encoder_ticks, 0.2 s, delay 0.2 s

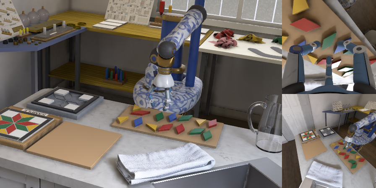R joints -71 37 -70 105 38 66 -114, 465 145 76, 0 0 -100, -20 98 0, 54, tips 0 -35 146, 30 17 147, -31 17 147. Torso joints 523. Base. Camera 2135 602 789, -88 -29 -36, -34 94 7
1236,2464,1246,3248,2481,2798,749,54,0,-35,146,30,17,147,-31,17,147,523,0,0,2048

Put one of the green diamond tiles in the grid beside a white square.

1247,2488,1270,3283,2517,2753,717,54,0,-35,146,30,17,147,-31,17,147,523,0,0,2048
